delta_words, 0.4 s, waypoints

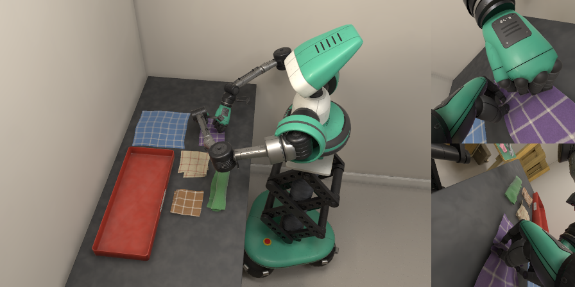R 18 1365 1348, -31 95 5, -12 1 -99, 0, tips 14 38 123, 17 54 124, 7 45 63, -10 43 56, -22 42 51. L -65 1364 1358, -7 100 -1, -12 -2 -99, 0, tips 16 -39 123, 17 -55 124, 6 -45 63, -10 -43 56, -22 -41 51. Base. Camera 2229, 0 74 68, 100 0 0

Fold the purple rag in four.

R up 29 away 1 tipaway 0 open 1t502503499i500497500m500499500r499501499l501499501 L up 29 away 1 tipaway 0t501490496i501510496m500501500r500500500l500500500 B500500500
